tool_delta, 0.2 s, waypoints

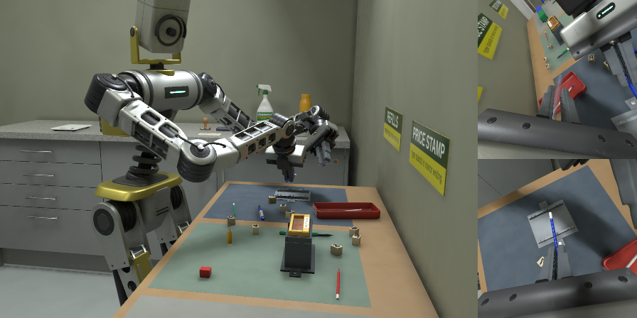R 157 324 1332, 19 83 52, 93 3 -37, 4. L 260 263 1308, -3 54 -84, -53 70 47, 13. Base. Camera 1262, 0 20 98, 100 0 0

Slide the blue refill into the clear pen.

R467505460494499514496 L517524515500500500487
